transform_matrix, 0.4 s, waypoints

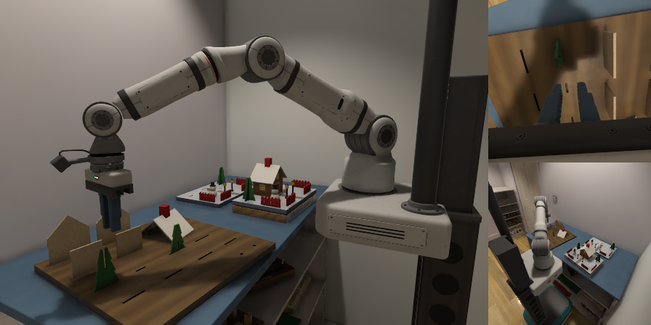R 522 531 143, 0 0 -100, 98 -20 0, 20. Base. Camera -17 958 387, 45 -88 -17, -89 -45 0
matrix: 0.197 0.980 0.001 0.522 0.980 -0.197 0.003 0.531 0.003 0.001 -1.000 0.143; gripper: 0.020
base: 0.000 0.000 0.000

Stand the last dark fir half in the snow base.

matrix: 0.141 0.990 0.000 0.512 0.990 -0.141 0.001 0.563 0.001 0.000 -1.000 0.127
